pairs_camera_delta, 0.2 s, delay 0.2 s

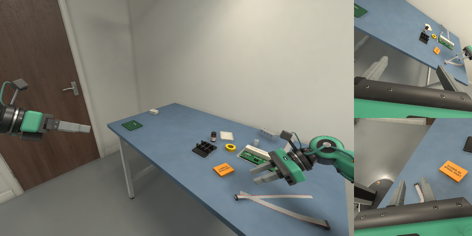R 271 200 498, -80 50 34, 17 -36 92, 34. L -306 34 444, 62 22 76, 78 -4 -63, 110. Base. Camera 508, 0 -91 -41

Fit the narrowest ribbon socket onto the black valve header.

R: position x=+15 y=+28 z=+22 rotation rx=+2.5 ry=-11.2 rz=-6.9 | L: position x=+0 y=+0 z=+0 rotation rx=+0.1 ry=+0.0 rz=+0.0 | base forward=+0 left=+0 turn_left=+0.0
